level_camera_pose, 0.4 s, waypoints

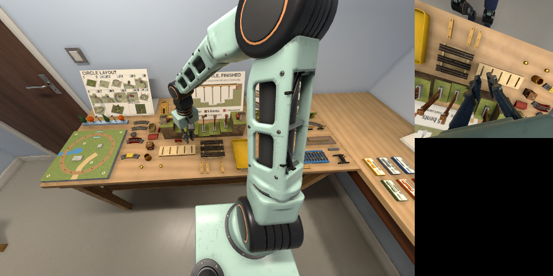R -92 553 425, -1 100 0, -80 0 -61, 18. Base. Camera 698, 0 79 61, 100 0 0
R477638356499600500420500439018 B500500500

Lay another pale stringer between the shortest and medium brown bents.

R489649337500600499402500481018
